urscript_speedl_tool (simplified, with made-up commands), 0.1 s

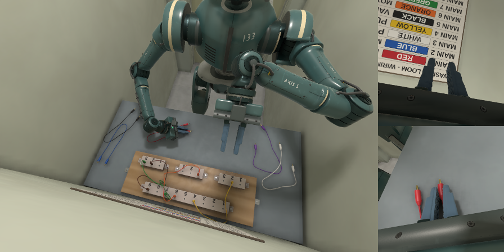R -74 890 397, 73 67 12, 17 0 -99, 9. L 77 456 152, -19 57 -80, 97 -1 -24, 22. Base. Camera 906, -6 90 43, 100 6 0

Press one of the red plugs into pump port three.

right: speedl(in_tool([0.000, 0.000, 0.000, 0.00, 0.00, 0.00]), a=5)
right: rq_move(255)
left: speedl(in_tool([0.000, 0.000, 0.000, 0.00, 0.00, 0.00]), a=5)
left: rq_move(203)
set_base([0.000, 0.000, 0.00])
